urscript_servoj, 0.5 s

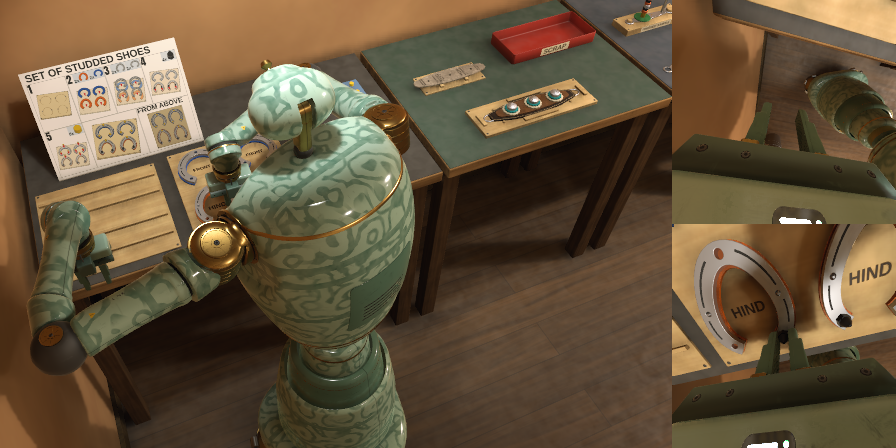R joints 89 13 -96 110 -134 103 90, 367 3 39, 1 0 -100, -42 -91 0, 14. L joints 118 90 -109 128 127 -111 51, 343 400 125, 0 0 -100, -38 -93 1, 35. Torso joints 315. Base. Camera -628 595 1303, 46 -45 -77, -70 -71 -1
servoj([1.5520, 0.2326, -1.6808, 1.9242, -2.3354, 1.7976, 1.5790]) # right
rq_move(224) # right
servoj([2.0638, 1.5772, -1.9045, 2.2347, 2.2141, -1.9345, 0.8961]) # left
rq_move(175) # left
set_torso([0.315])
set_base([0.000, 0.000, 0.0000])

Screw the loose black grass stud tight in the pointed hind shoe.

servoj([1.4297, 0.2413, -1.5549, 1.9268, -2.4999, 1.9735, 2.3052]) # right
rq_move(237) # right
servoj([2.0677, 1.5786, -1.9005, 2.2364, 2.2214, -1.9423, 0.9004]) # left
set_torso([0.313])
set_base([0.000, 0.000, -0.0003])
